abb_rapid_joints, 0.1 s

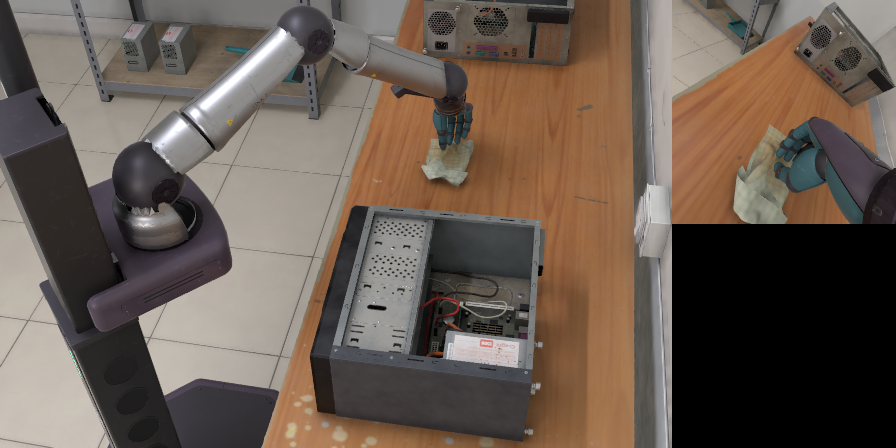R joints -6 70 -12 56 51 41 -77, 726 81 47, -8 -8 -99, 69 71 -12, 7, tips 15 37 122, 21 57 124, 4 60 125, -13 62 122, -28 64 110. Torso joints 693. Camera -205 -1105 1252, 35 63 -69, 84 -53 -7
MoveAbsJ [-6.2,70.1,-11.9,55.9,50.5,41.3,-76.7], vmax, fine, tool0;
g_MoveTo 6.9;
Set_thumb [15.3,36.7,122.3];
Set_index [20.9,57.4,124.1];
Set_middle [4.1,59.7,124.5];
Set_ring [-12.8,61.6,121.7];
Set_little [-27.7,64.0,109.6];
Set_torso [692.8];

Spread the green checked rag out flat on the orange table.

MoveAbsJ [-6.3,73.3,-11.9,53.9,52.6,40.0,-78.3], vmax, fine, tool0;
g_MoveTo 14.5;
Set_thumb [14.7,32.0,123.8];
Set_index [20.5,61.8,124.8];
Set_middle [4.1,61.8,125.2];
Set_ring [-12.7,62.0,121.7];
Set_little [-27.6,64.4,109.6];
Set_torso [691.6];
